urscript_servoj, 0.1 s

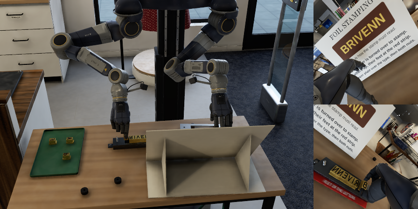R joints 76 75 -118 119 28 -54 66, 420 -243 60, 0 1 -100, 100 2 0, 11, tips 15 28 124, 15 63 125, 6 45 63, -10 42 56, -22 42 51. L joints -75 45 81 112 -33 -78 -24, 472 116 110, 0 -1 -100, -100 0 0, 96, tips 15 12 123, 21 -106 124, 4 -106 125, -13 -107 122, -28 -104 102. Torso joints 638. Base. Camera 1561 -200 927, -84 6 -54, 8 100 -1
servoj([1.3231, 1.3108, -2.0601, 2.0805, 0.4802, -0.9365, 1.1556]) # right
rq_move(227) # right
set_thumb([0.015, 0.028, 0.124]) # right
set_index([0.015, 0.063, 0.125]) # right
set_middle([0.006, 0.045, 0.063]) # right
set_ring([-0.010, 0.042, 0.056]) # right
set_little([-0.022, 0.042, 0.051]) # right
servoj([-1.3060, 0.7822, 1.4119, 1.9629, -0.5736, -1.3662, -0.4168]) # left
rq_move(0) # left
set_thumb([0.015, 0.012, 0.123]) # left
set_index([0.021, -0.106, 0.124]) # left
set_middle([0.004, -0.106, 0.125]) # left
set_ring([-0.013, -0.107, 0.122]) # left
set_little([-0.028, -0.104, 0.102]) # left
set_torso([0.638])
set_base([0.000, 0.000, 0.0000])

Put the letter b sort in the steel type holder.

servoj([1.3233, 1.2894, -2.0816, 2.0606, 0.4539, -0.9183, 1.1572]) # right
rq_move(255) # right
set_thumb([0.016, 0.042, 0.120]) # right
set_index([0.017, 0.049, 0.121]) # right
set_ring([-0.010, 0.041, 0.057]) # right
set_little([-0.021, 0.041, 0.052]) # right
servoj([-1.3077, 0.7802, 1.4144, 1.9632, -0.5714, -1.3648, -0.4165]) # left
